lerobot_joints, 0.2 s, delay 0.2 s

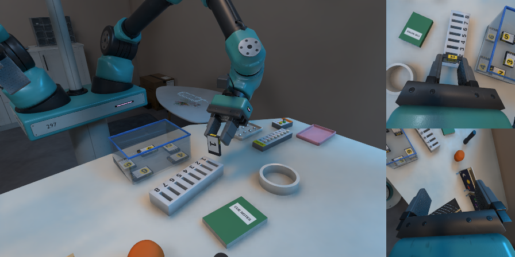R joints -3 16 115 -1 16 103, 601 -275 300, 54 31 -78, 83 -35 44, 94. L joints -3 55 79 42 44 66, 720 82 99, 14 -74 -65, -99 -12 -8, 34. Camera 1059 -303 383, -66 60 -45, 68 73 -3
{"right_j1.pos": -2.8, "right_j2.pos": 15.9, "right_j3.pos": 114.8, "right_j4.pos": -0.8, "right_j5.pos": 16.4, "right_j6.pos": 103.5, "right_grip.pos": 100, "left_j1.pos": -2.7, "left_j2.pos": 54.6, "left_j3.pos": 78.5, "left_j4.pos": 41.9, "left_j5.pos": 44.3, "left_j6.pos": 65.9, "left_grip.pos": 36}

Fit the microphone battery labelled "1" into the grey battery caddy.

{"right_j1.pos": -2.7, "right_j2.pos": 15.9, "right_j3.pos": 114.8, "right_j4.pos": -0.6, "right_j5.pos": 16.5, "right_j6.pos": 103.3, "right_grip.pos": 100, "left_j1.pos": -2.1, "left_j2.pos": 57.2, "left_j3.pos": 74.4, "left_j4.pos": 39.8, "left_j5.pos": 50.0, "left_j6.pos": 69.5, "left_grip.pos": 0}
